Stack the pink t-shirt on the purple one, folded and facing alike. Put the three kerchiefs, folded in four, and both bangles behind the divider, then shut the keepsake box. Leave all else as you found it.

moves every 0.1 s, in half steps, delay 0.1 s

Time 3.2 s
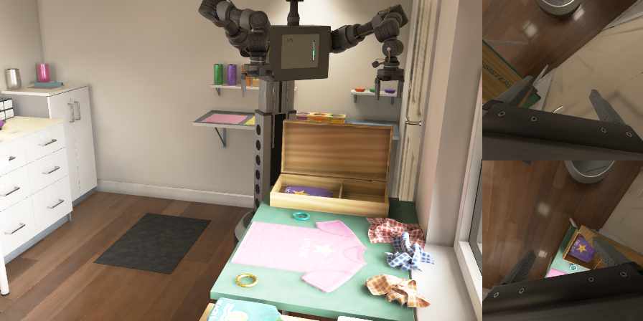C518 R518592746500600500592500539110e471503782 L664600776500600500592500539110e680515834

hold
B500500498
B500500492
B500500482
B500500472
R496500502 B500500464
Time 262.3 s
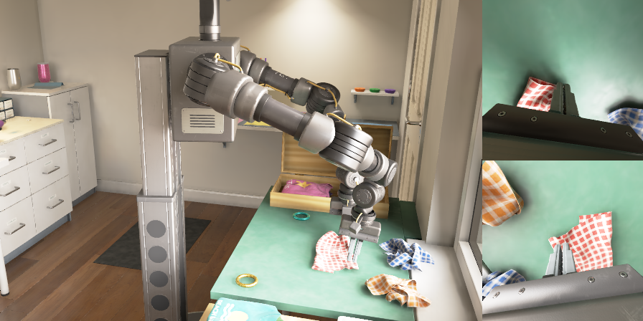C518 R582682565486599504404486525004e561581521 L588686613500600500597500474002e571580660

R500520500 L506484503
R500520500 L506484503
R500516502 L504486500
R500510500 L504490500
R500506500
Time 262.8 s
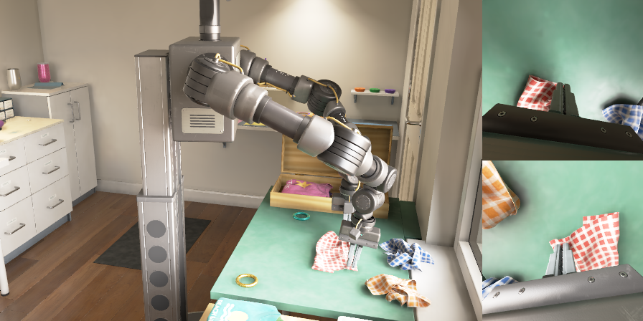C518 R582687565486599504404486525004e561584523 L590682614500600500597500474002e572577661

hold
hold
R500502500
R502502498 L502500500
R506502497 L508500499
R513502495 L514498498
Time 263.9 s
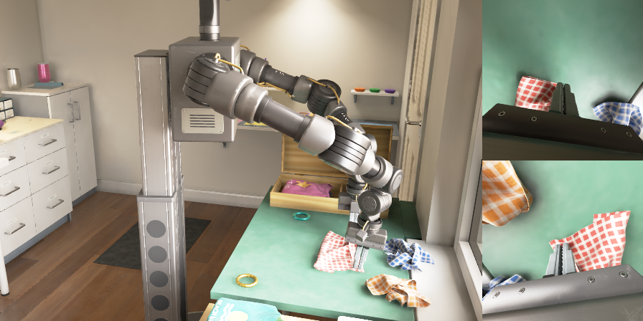C518 R588687563486599504404486526003e562584526 L596682613500600500597500474002e571577657

R521504492 L523502497
R523504493 L523502497
R523504491 L523504497
R523502491 L523504497
R521500490 L521504494
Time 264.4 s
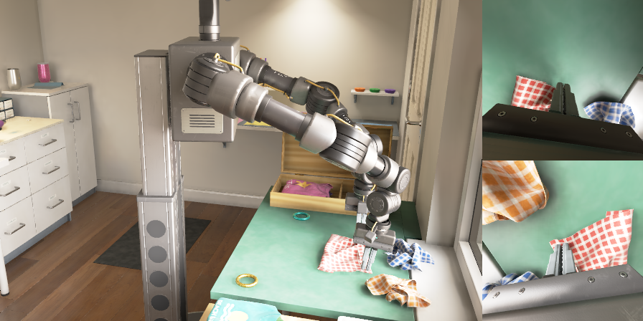C518 R593687562486599504404486526003e563583528 L601683612500600500597500474002e570579653

R519492492 L519502496
R513480495e506480499 L514500498
R504466498498500496500e506470483 L508500499
R496458500499500494500 L504500498
R486454498497500492500
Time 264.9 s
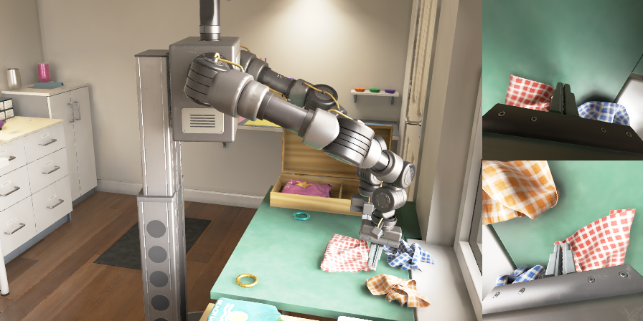C518 R596682561488599503404487526004e564580529 L604683612500600500597500474002e567580648

R480454500497500488500
R478460499496500485500
R480466500496500485500
R486478500
R492488499498500496500
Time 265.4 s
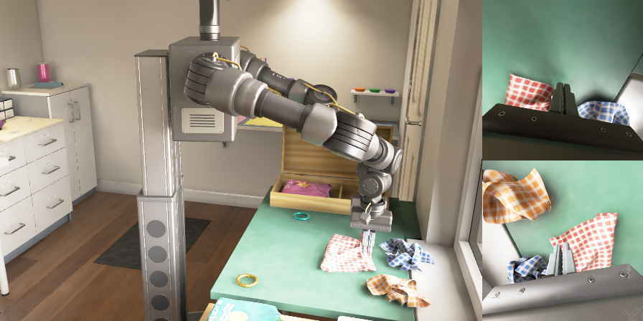C518 R591672560499600500403499526004e562573516 L604683611500600500597500474002e567580648

hold
hold
hold
R500500500500500500540
R500500500500500500540
R500500500500500500540
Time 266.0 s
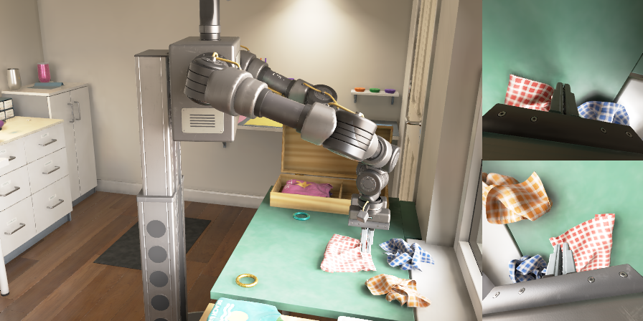C518 R591671560500600500403500526004e562573516 L605683611500600500597500474002e567580648

R500500502500500500540
R500500502500500500539
hold
hold
hold
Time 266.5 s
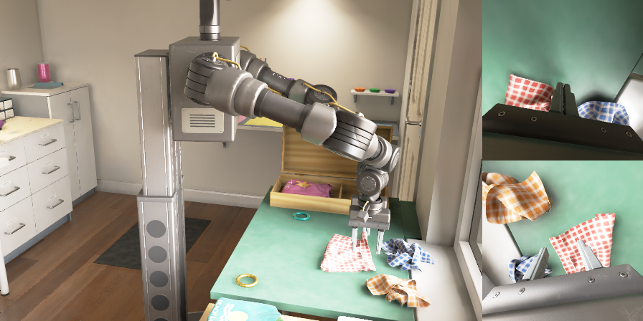C518 R591671560500600500403500526060e562573516 L605683611500600500597500474002e567580648

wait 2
R498498498502500500510 L500496500
R496496498506500499500 L500490500498500498500
R493490493513500495500 L500474500495500495500
R489488491519500494500 L498456500489500495500
R487484488527500493500 L496438498485500494500
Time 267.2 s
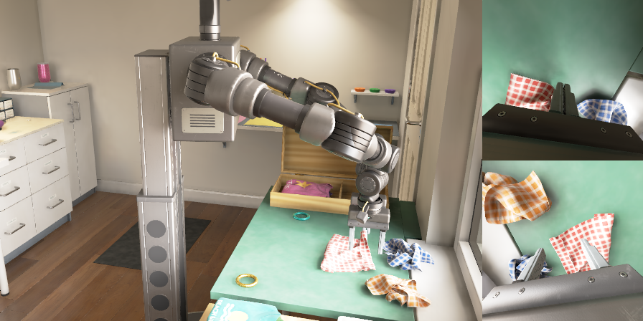C518 R590671560501600504403500526070e560573512 L604681611502600498597498474002e569578651

R483484488531500494500 L490430497485500492500e537446579
R483486490531500492500 L484426496485500494500e530446572
R483490492529500491500 L478428495485500494500
R483492494527500491500 L477428493484500496500
R482494496527500493500 L475432493486500496500
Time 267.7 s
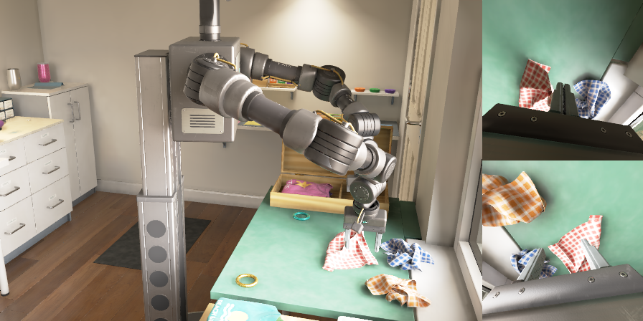C518 R586667557508595530403500526070e545574491 L601662610509598484596487475002e578563674

R484494496527500493500 L477430493488500497500
R485494494527500493500 L475430493488502497500
R483494494527500493500 L473430493486502496500e505460539
R482494496527500493500 L473430493486500496500
R484496500527500493500e457508473 L472430495488500497500
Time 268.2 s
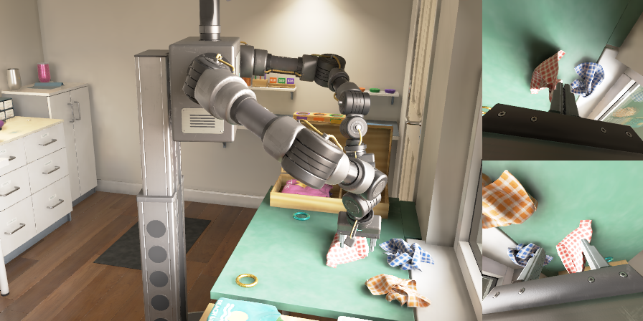C518 R582665556513585551403500526070e532577481 L595644608512595473595481477002e580554685

R486498502527500493500e460508477 L473428493488500497500
R488500503525500493500 L472432495490500497500
R488500503525500493500 L472434495492500499500
R488500503523500493500 L474440495492500499500
R490500503519500494500 L478450495492502499500
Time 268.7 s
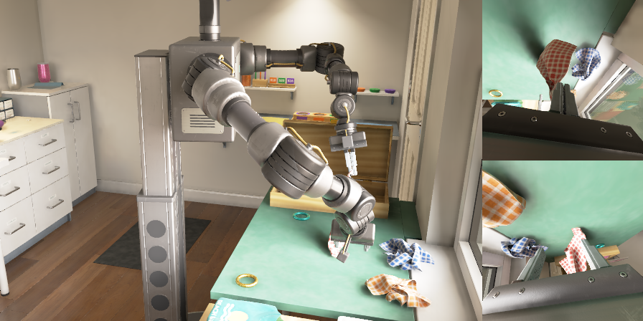C518 R578665556518570569403500525070e523581477 L588626607515592465595477479002e580544691

R494500501512500497500 L486466496
R498498502506500499500 L494482499498500500500
L498494500
hold
hold
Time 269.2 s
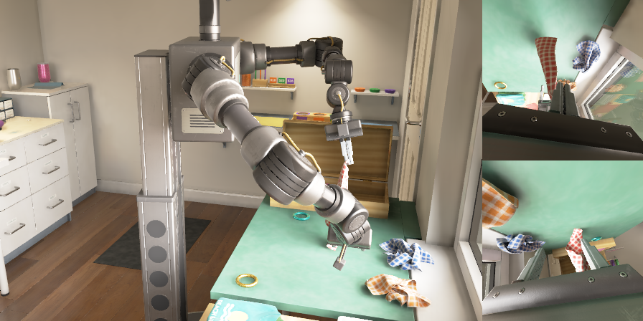C518 R577665556519564574403500525070e521582476 L585620606515591462595475479002e579542692

hold
hold
hold
hold
R500500500
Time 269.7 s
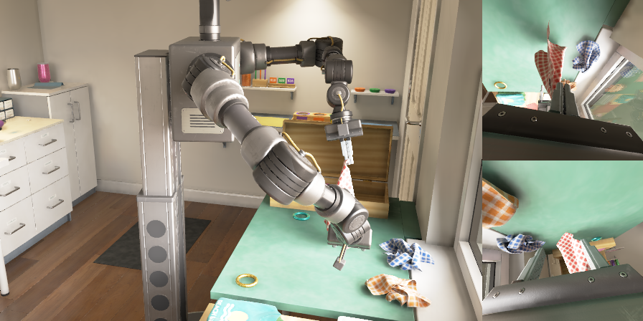C518 R577665556519564574403500525070e521582476 L585620606515591462595475479002e579542692

hold
hold
hold
hold
hold
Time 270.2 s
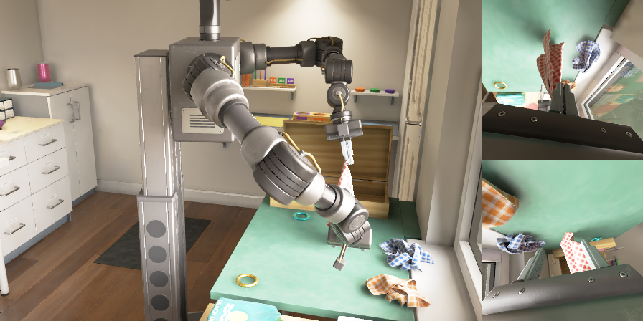C518 R577665556519564574403500525070e521582476 L585620606515591462595475479002e579542692

hold
hold
hold
hold
hold
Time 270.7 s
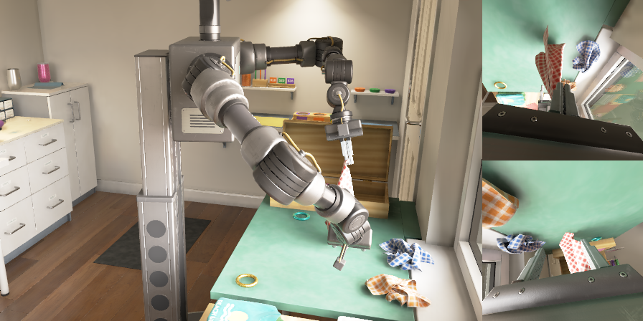C518 R577665556519564574403500525070e521582476 L585620606515591462595475479002e579542692

hold
hold
hold
hold
hold
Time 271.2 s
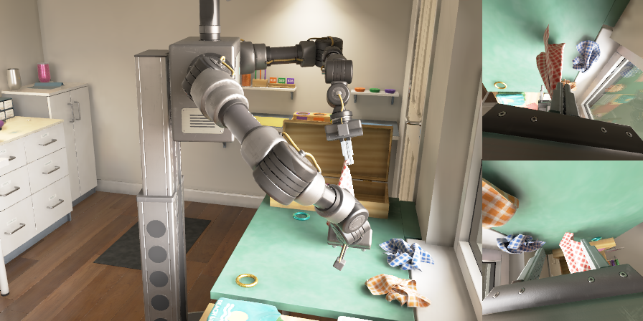C518 R577665556519564574403500525070e521582476 L585620606515591462595475479002e579542692

hold
hold
hold
hold
hold
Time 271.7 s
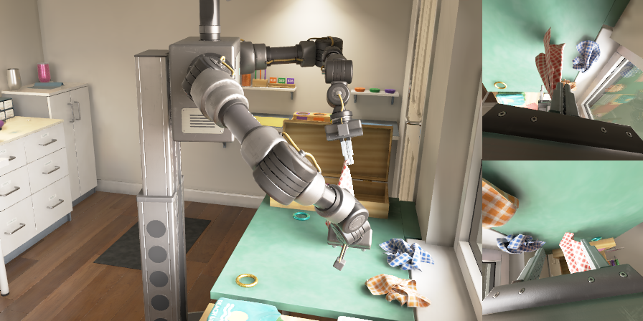C518 R577665556519564574403500525070e521582476 L585620606515591462595475479002e579542692

hold
hold
hold
hold
hold
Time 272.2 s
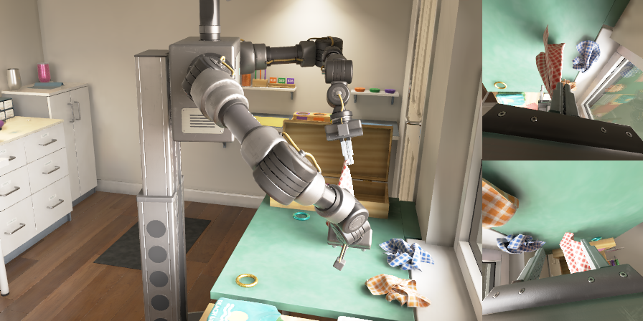C518 R577665556519564574403500525070e521582476 L585620606515591462595475479002e579542692

hold
hold
hold
hold
hold
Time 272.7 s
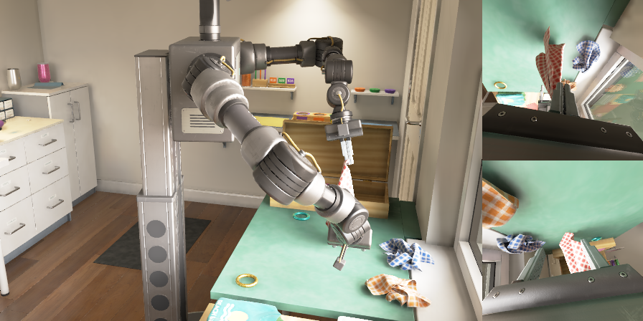C518 R577665556519564574403500525070e521582476 L585620606515591462595475479002e579542692

hold
R498500504502500500520
R493500507
R486498516504500498500
R477496525504500498500
R466496536506502497500
R463496542508502497500
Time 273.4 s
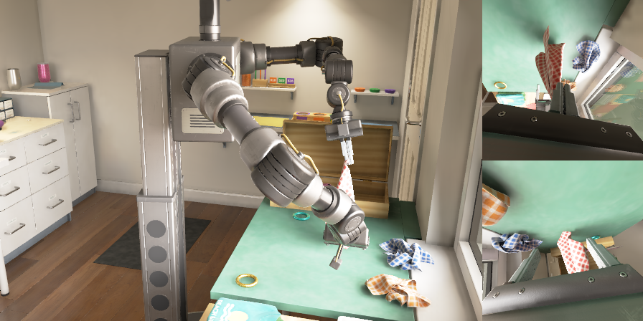C518 R575665559520563576403500525090e520583476 L585620606515591462595476479002e579542692

R465496538508500497500
R472496531506500499500
R479498522504500498500
R488498513
R495500505502500500500
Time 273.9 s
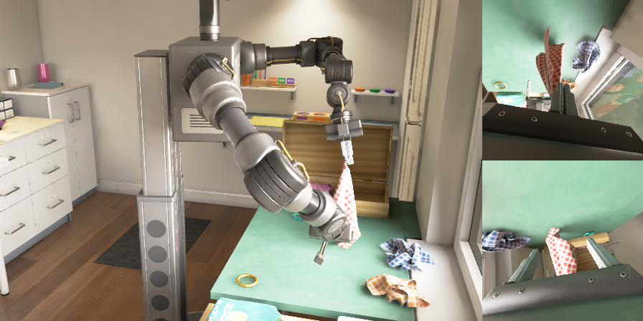C518 R567664568521558579403500526090e517586476 L585620606515591462595475479002e579542692

hold
R500500500
hold
hold
L500502500
R500500500498500500500 L500506502
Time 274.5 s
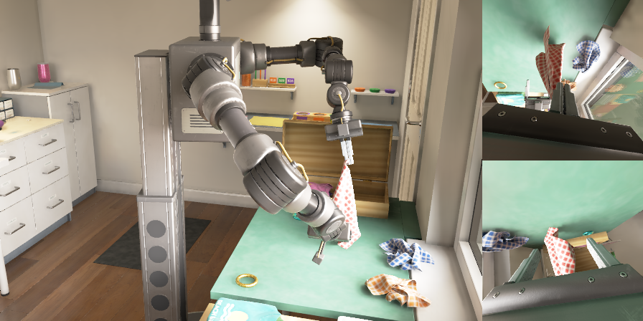C518 R566664569521557579403500526090e516586476 L585620606515591462595475479002e579542692

R500498500494500501500 L501516506500500502500
R498496500490500503500 L501526510498500504500
R498496502488500503500 L503538512497502506500
R498496502485500504500 L504544517e500532518
R498496502485500504500 L504548517497502506500e498532520
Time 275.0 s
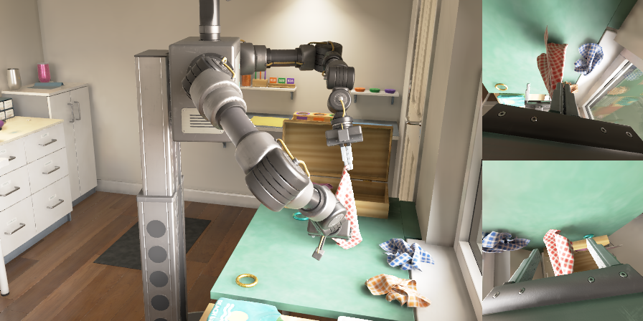C518 R566663569520564574404500526090e518585476 L586628608512591461595478478002e579548695

R498496504483498504500 L504548519497500506500
R497496506483498504500 L504546521497500508500
R499494510483500506500e531486512 L505544523497502508500
R499496512483500506500 L505544527499502510500
R500496514481500506500 L507542527499502510500
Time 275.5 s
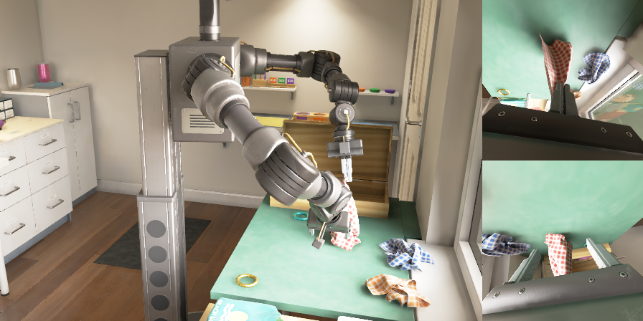C518 R565662570517575564403500526090e524582478 L587639614505591459596484478002e578557701

R500498516481500506500 L507542529499502510500
R500496516481500504500 L505542527497502508500
R500496518483500504500 L505542529497502508500
R500496518483500504500 L504540531499502508500
R501498522483500504500 L508538533
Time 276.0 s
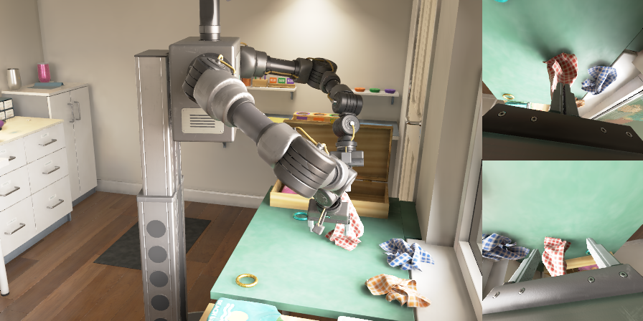C518 R566661574514584553403500526090e532581483 L588649620498590457597491476002e576563705

R501500524483500504500 L508538535
R501500528483500504500 L506536535
R503498529483500504500 L506534535
R503498527485500504500 L506530531
R502500520489500505500 L505524525e494506513
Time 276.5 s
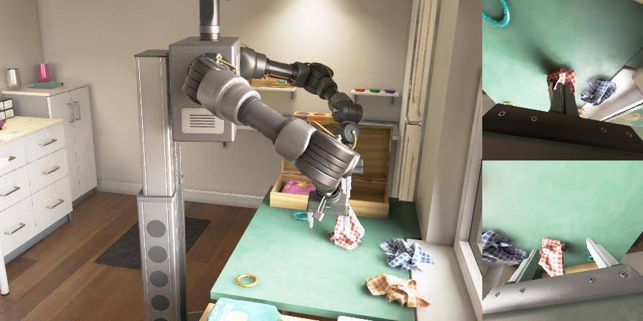C518 R566661580511591540403501526090e544580493 L590658629497590457597492476002e574569711

R501500512494500503500 L502516516
R500500504496500502500 L501508508
hold
hold
L500500500
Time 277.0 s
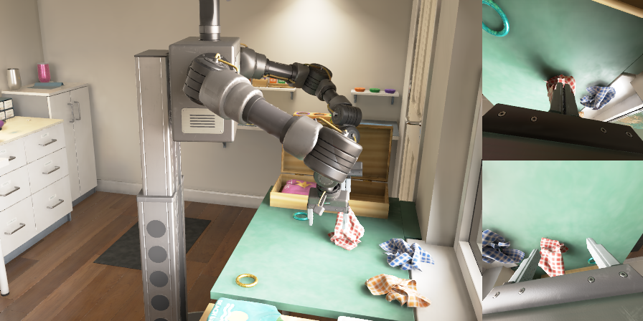C518 R566661583510593536403500526090e549579499 L591661632497590457597492476002e573570713

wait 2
R502502502500500500460
R505504507498500500460
R512508516496500502460
R521514523494500501460
R529522532490500503460
R532526536488500503460e542500569
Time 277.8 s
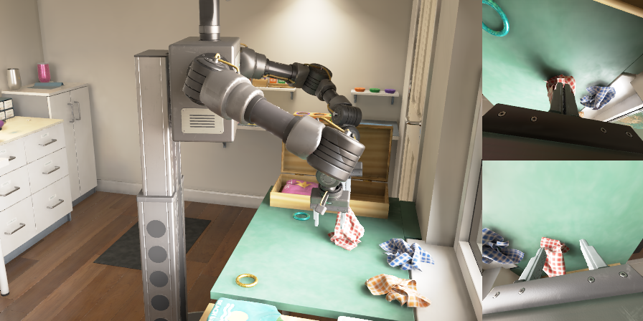C518 R569664586509594533403500526051e554580506 L591661632497590457597492476002e573570713

R536526538488498503460
R536528536490500503474
R530534534492500503500
R523538529494500501500
R515538524
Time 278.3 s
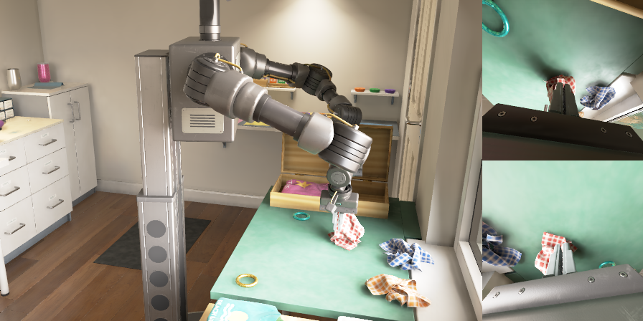C518 R577671594506597525403500526004e561582521 L591661632497590457597492476002e573570713

R510536517
R505526511
R503512506
R502504502
hold
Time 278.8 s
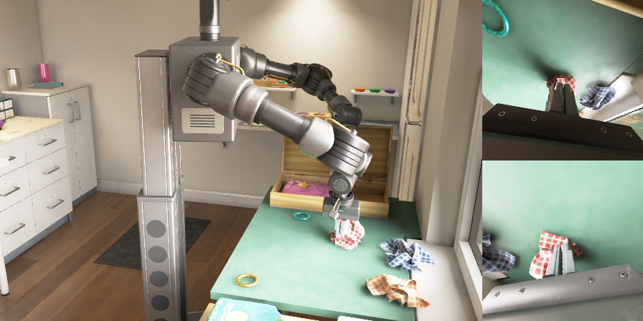C518 R580678598506597524403500525004e561586527 L591661632497590457597492476002e573570713

hold
hold
R498502500498500500500
R498506500
R498512500494500501500
R498520500490500503500
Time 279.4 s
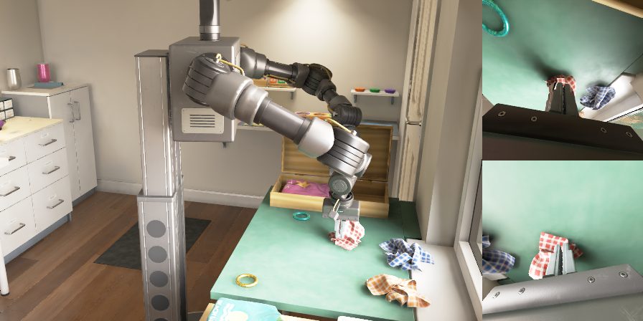C518 R580679598506597522403500526004e561587529 L591661632497590457597492476002e573570713

R498526500485500504497
R498530500485500504500
R498528500485500504500
R496524498488500503505
R498516498492500501500
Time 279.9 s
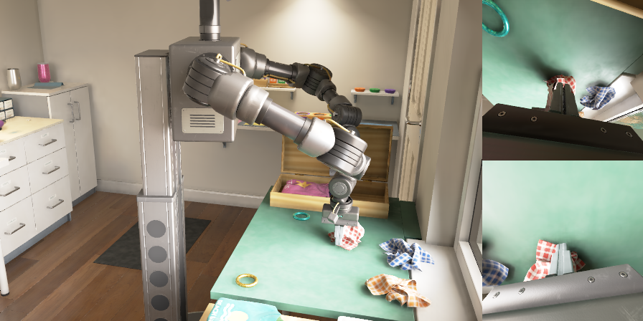C518 R579686598503599511403500525000e563589537 L591661632497590457597492476002e573570713

R498508498
R500502502498500500500
R500502500
hold
R500502500
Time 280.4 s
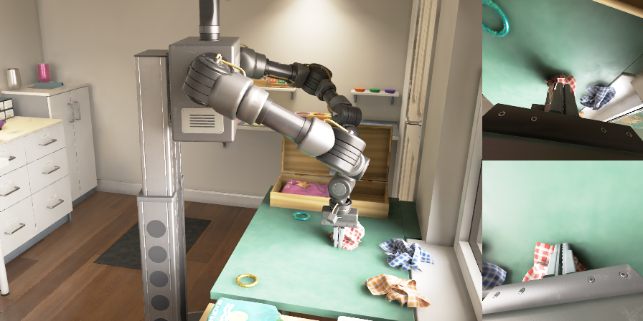C518 R579687598503600508403501525003e563590540 L591661632497590457597492476002e573570713

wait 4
L502498504500500502500
L505498511
L508496517500500502500
L507494523502502504500
L509492527502502504500
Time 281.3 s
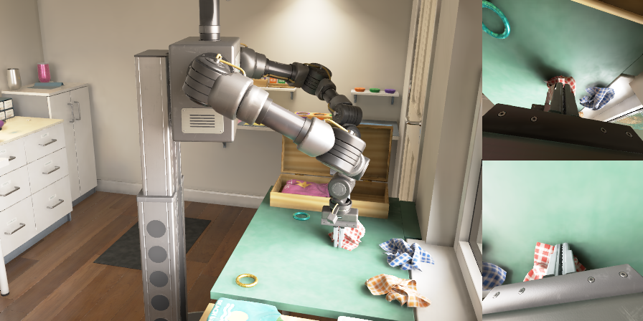C518 R579687598503600508403501525003e563590540 L591661634496590457597493476002e573569714

L512492532502500504500
L512492532501500506500
L512490532
L511492529502502504500
L511494527502502504500
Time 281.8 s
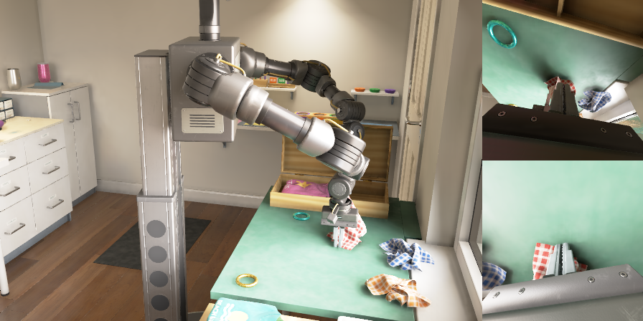C518 R579687598503600508403501525003e563590540 L594659642492590458597498475002e572566718

L508494521502500504500
L505496513
L503498506
hold
hold
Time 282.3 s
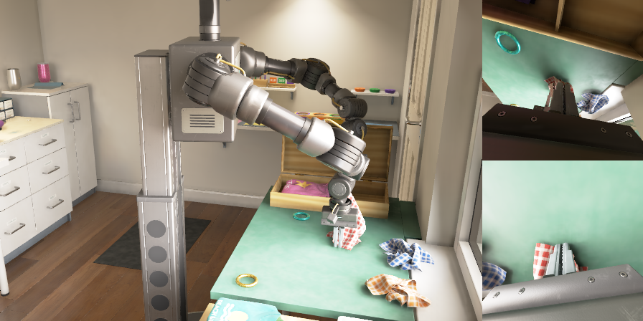C518 R579687598503600508403501525003e563590540 L596658646489591459597500475002e571565719

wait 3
L500498502
L502494504
L503492506500502502500
L503490510
L503490510
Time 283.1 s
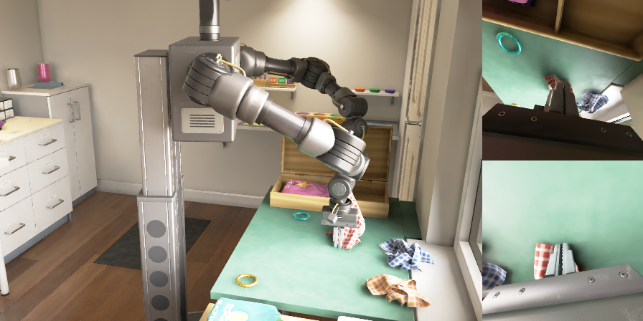C518 R579687598503600508403501525003e563590540 L596656647488591459597500474002e571564720

L503488510
L505490509
L503494506
L502496504
hold
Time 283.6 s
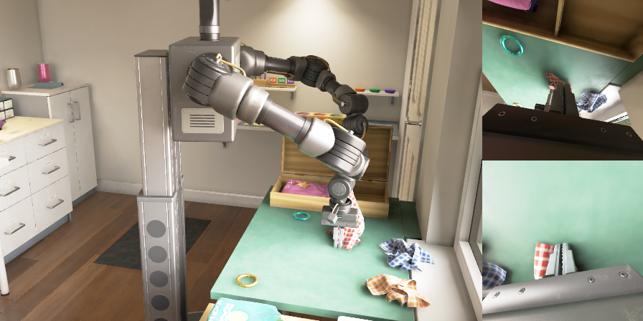C518 R579687598503600508403501525003e563590540 L597655649488591459597501474002e571563721

hold
hold
hold
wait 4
L502496502
L502492504
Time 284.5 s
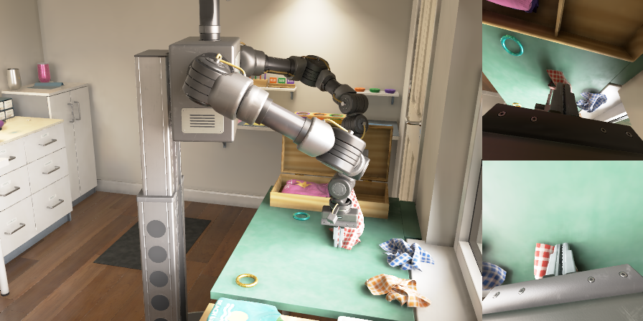C518 R579687598503600508403501525003e563590540 L597654649488591459597501474002e571562721

L503488506
L503486508500500498500
L503484508
L501488506
L502494504
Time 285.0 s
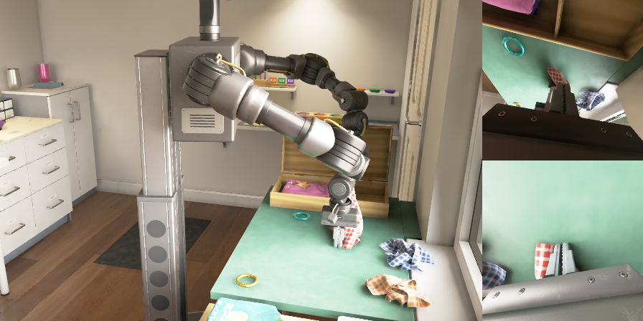C518 R579687598503600508403501525003e563590540 L598651651489591459597500474002e571560723

L502498502
hold
hold
hold
L498500500500498500500
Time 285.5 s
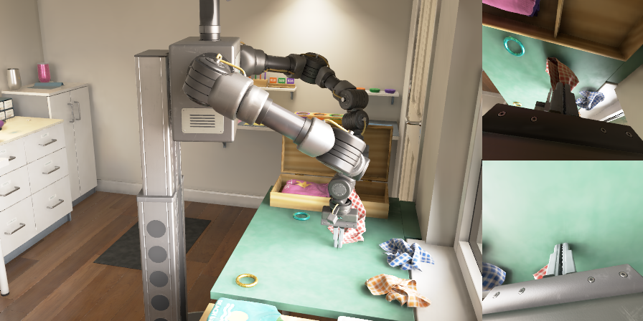C518 R579687598503600508403500525003e563590540 L598651651489591459597500474002e570560723

hold
hold
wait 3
R498498498502500500540 L500496498
R498494496504500500540 L498490496
R497482488510500497540 L495474489500500498500e506478497
